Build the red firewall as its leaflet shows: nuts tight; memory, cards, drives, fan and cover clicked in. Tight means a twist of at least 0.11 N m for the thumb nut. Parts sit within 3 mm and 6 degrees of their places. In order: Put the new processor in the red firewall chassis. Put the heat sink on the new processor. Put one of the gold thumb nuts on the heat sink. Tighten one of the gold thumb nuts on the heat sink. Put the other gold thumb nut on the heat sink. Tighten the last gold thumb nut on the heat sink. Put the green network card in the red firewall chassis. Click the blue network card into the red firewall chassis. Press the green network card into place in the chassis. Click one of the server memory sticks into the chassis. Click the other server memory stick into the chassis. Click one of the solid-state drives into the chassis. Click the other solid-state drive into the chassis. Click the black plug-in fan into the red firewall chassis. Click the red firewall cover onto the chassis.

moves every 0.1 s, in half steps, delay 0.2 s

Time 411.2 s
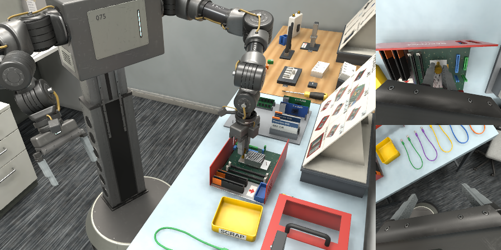C537 R422663420535588469433500426110e339597432 L544705486500600500565500576019e558614540

hold
L500500500500510500494
L500500500500550500500
L500500500500596500500
L500500500500628500500
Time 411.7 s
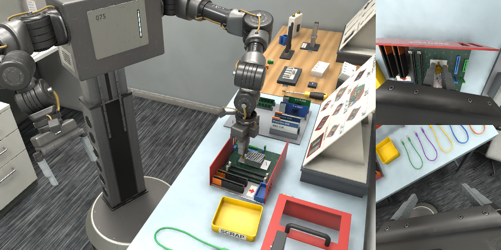C537 R422663420535588469433500426110e339597432 L544705486500600500563500577017e558614540

L500500500500636500500e497468492
L500500500500638500500
L500500500500636500500
L500500500500634500500e493468487
L498500501500636500500
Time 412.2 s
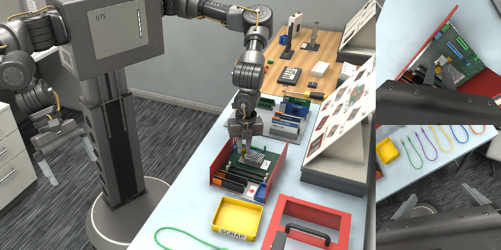C537 R422663420535588469433500426110e339597432 L544705486500600500600500493017e558609538

L498500501500636500500
L498500501500638500500
L498500501500636500500e488468487
L498500501500636500500e489476488
L497500502500638500500e498490497
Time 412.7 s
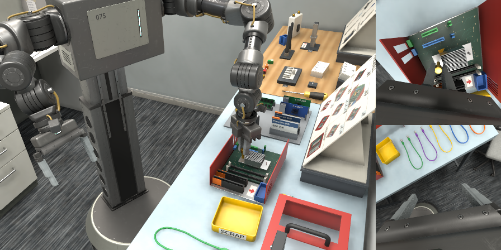C537 R422663420535588469433500426110e339596432 L544705485500600500537500407017e556602536

L497500502500638500500e499496498
L497500502500638500500e500502500
L497498502500636500500e501506502
L498498504500636500500
L498498504500636500500e501500502
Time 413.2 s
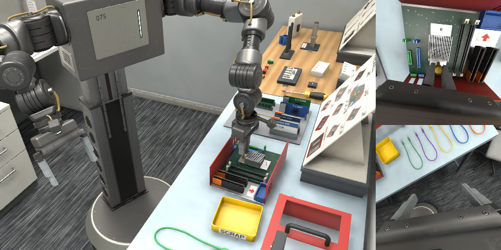C537 R422663420535588469433500426110e339597432 L544705485500600500432500427017e555598534

L498498504500636500500e501500502
L498498504500636500500e502504503
L500498503500636500500e501504502
L500498503500638500500e501504502
L500498503500636500500
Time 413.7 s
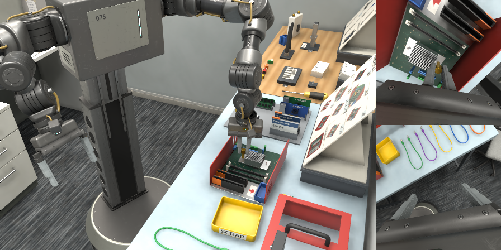C537 R422663420535588469433500426110e339597432 L544705485500600500404500529017e555599534

L500498503500636500500e500498500
L500498503500636500500
L501498502500626500500
L501498502500588500500
hold
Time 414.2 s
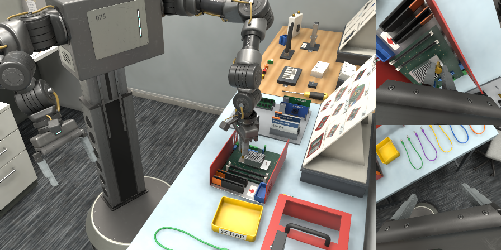C537 R422663420535588469433500426110e339597432 L544705485500600500485500599017e555598534

L501498502
hold
hold
L501498502500500500510
L501498502500500500508
